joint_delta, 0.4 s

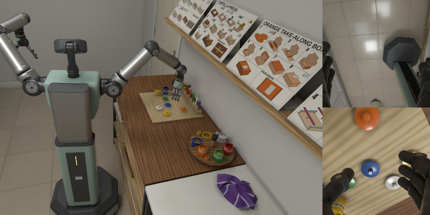R joints -11 142 -59 92 -16 50 -54, 264 -729 133, -3 1 -100, -92 40 3, 68, tips 0 -43 145, 23 41 147, 0 42 147, -23 41 146. L joints -18 147 21 88 -84 53 -159, 490 413 319, 0 0 -100, 0 -100 0, 126, tips 0 76 145, 23 -74 147, 0 -74 147, -23 -74 147. Torso joints 684. Base. Camera -1219 -258 1104, 79 -19 -58, -15 -98 12

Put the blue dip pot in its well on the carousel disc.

R399487641419488536543499t500500500i500500500m500501500r500500500 L501500500501500500500500 B500500500
